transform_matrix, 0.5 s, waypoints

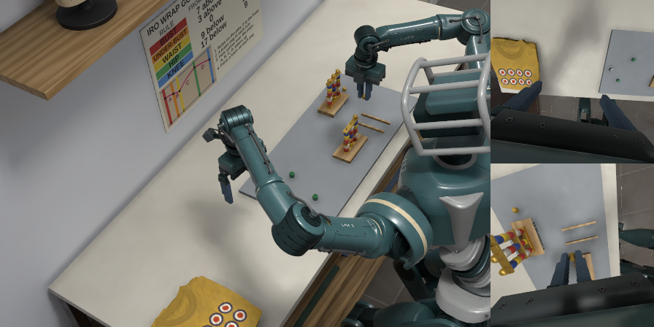R 452 -238 939, 1 -1 -100, -99 -15 0, 13. L 390 342 1087, 0 0 -100, 0 -100 0, 110. Base. Camera -439 1055 2289, 52 -46 -72, -73 -68 -10
right matrix: 0.149 -0.989 0.006 0.452 -0.989 -0.149 -0.007 -0.238 0.007 -0.005 -1.000 0.939; gripper: 0.013
left matrix: 1.000 0.001 0.000 0.390 0.001 -1.000 0.000 0.342 0.000 0.000 -1.000 1.087; gripper: 0.110
base: 0.000 0.000 0.000

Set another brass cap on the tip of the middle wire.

right matrix: 0.149 -0.989 0.005 0.422 -0.989 -0.149 -0.003 -0.139 0.004 -0.005 -1.000 0.967; gripper: 0.000
